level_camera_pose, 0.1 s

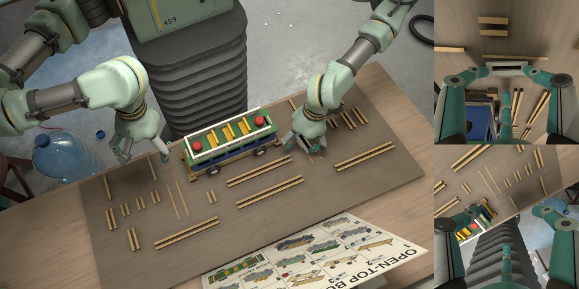R -231 685 343, -9 100 -3, -79 -5 61, 98, tips 0 -57 146, 49 28 147, -49 29 147. L 158 875 430, -13 99 -5, 81 7 -58, 61, tips 0 42 146, 34 -24 146, -28 -16 145. Base. Camera 914, -8 89 44, 100 9 0
R442671336491600497421495561098t500500500i500500500m500500500 L539719357487599495581507442061t500500500i500500500m500500500 B500500500

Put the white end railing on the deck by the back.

R442671336491600497421495561099t500499500 L539716357487599495581508442043t500490498i489510497m504503498
